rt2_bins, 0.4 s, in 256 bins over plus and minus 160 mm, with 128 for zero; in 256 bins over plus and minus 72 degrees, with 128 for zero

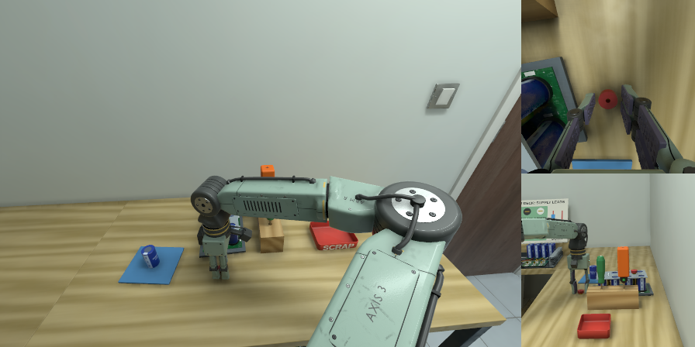R 631 -21 23, 0 0 -100, -95 30 0, 38. Base. Camera 243 -24 553, 82 -23 -52, -27 -96 0

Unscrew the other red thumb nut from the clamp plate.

0 130 128 184 128 128 78 174 128 128 128
